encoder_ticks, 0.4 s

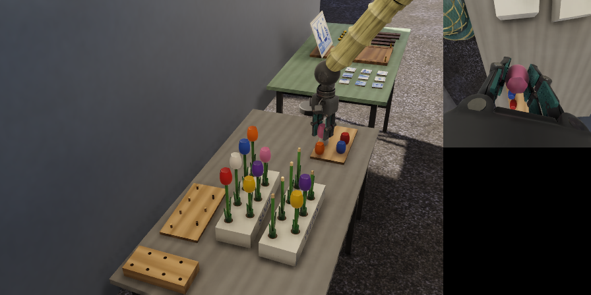R joints 149 14 -12 112 -10 -34 106, 658 -409 208, 0 0 -100, 90 -43 0, 36. Torso joints 618. Base. Camera 460 1028 1043, 33 -78 -53, -93 -36 -5
3739,2205,1913,3328,1935,1659,3255,36,618,0,0,2048

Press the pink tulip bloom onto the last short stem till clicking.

3768,2131,1982,3370,1979,1653,3318,26,618,0,0,2048
